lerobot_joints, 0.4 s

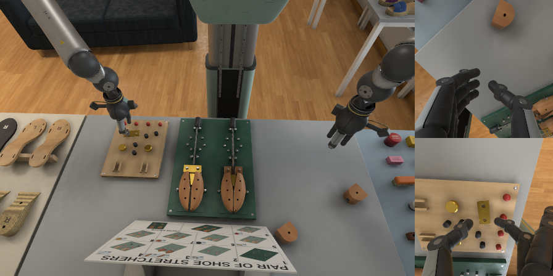R joints 81 84 -125 126 -53 -25 -64, 274 -395 52, 0 0 -100, -99 -13 0, 38, tips 0 -29 145, 23 102 129, 0 27 146, -23 99 133. L joints 99 67 -123 127 -68 -12 -73, 373 325 137, 0 1 -100, 77 -63 0, 15, tips 0 17 145, 23 -16 147, 0 -15 147, -23 -15 147. Torso joints 901. Base. Camera 814 -42 775, -57 -5 -82, -5 100 -2
{"right_j1.pos": 81.2, "right_j2.pos": 84.3, "right_j3.pos": -124.9, "right_j4.pos": 125.9, "right_j5.pos": -52.9, "right_j6.pos": -24.9, "right_j7.pos": -63.7, "right_grip.pos": 30, "right_thumb_x.pos": 0.0, "right_thumb_y.pos": -29.2, "right_thumb_z.pos": 144.9, "right_index_x.pos": 23.0, "right_index_y.pos": 102.4, "right_index_z.pos": 129.4, "right_middle_x.pos": 0.0, "right_middle_y.pos": 26.7, "right_middle_z.pos": 146.2, "right_ring_x.pos": -23.0, "right_ring_y.pos": 98.7, "right_ring_z.pos": 132.6, "left_j1.pos": 99.1, "left_j2.pos": 66.5, "left_j3.pos": -123.2, "left_j4.pos": 126.6, "left_j5.pos": -67.7, "left_j6.pos": -11.8, "left_j7.pos": -72.7, "left_grip.pos": 12, "left_thumb_x.pos": 0.0, "left_thumb_y.pos": 17.2, "left_thumb_z.pos": 144.9, "left_index_x.pos": 23.0, "left_index_y.pos": -15.8, "left_index_z.pos": 146.9, "left_middle_x.pos": 0.0, "left_middle_y.pos": -15.4, "left_middle_z.pos": 147.1, "left_ring_x.pos": -23.0, "left_ring_y.pos": -15.5, "left_ring_z.pos": 147.0, "t1.pos": 901.1, "forward.pos": 0.0, "left.pos": 0.0, "turn_left.pos": 0.0}

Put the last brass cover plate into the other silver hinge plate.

{"right_j1.pos": 79.9, "right_j2.pos": 83.2, "right_j3.pos": -125.3, "right_j4.pos": 124.8, "right_j5.pos": -51.0, "right_j6.pos": -25.3, "right_j7.pos": -64.2, "right_grip.pos": 30, "right_thumb_x.pos": 0.0, "right_thumb_y.pos": -28.2, "right_thumb_z.pos": 144.5, "right_index_x.pos": 23.0, "right_index_y.pos": 102.2, "right_index_z.pos": 129.7, "right_middle_x.pos": 0.0, "right_middle_y.pos": 27.3, "right_middle_z.pos": 146.3, "right_ring_x.pos": -23.0, "right_ring_y.pos": 102.6, "right_ring_z.pos": 128.8, "left_j1.pos": 99.1, "left_j2.pos": 66.5, "left_j3.pos": -123.2, "left_j4.pos": 126.5, "left_j5.pos": -67.7, "left_j6.pos": -11.8, "left_j7.pos": -72.7, "left_grip.pos": 12, "left_thumb_x.pos": 0.0, "left_thumb_y.pos": 17.1, "left_thumb_z.pos": 144.9, "left_index_x.pos": 23.0, "left_index_y.pos": -15.5, "left_index_z.pos": 146.8, "left_middle_x.pos": 0.0, "left_middle_y.pos": -15.3, "left_middle_z.pos": 147.0, "left_ring_x.pos": -23.0, "left_ring_y.pos": -16.0, "left_ring_z.pos": 147.0, "t1.pos": 901.0, "forward.pos": 0.0, "left.pos": 0.0, "turn_left.pos": 0.0}
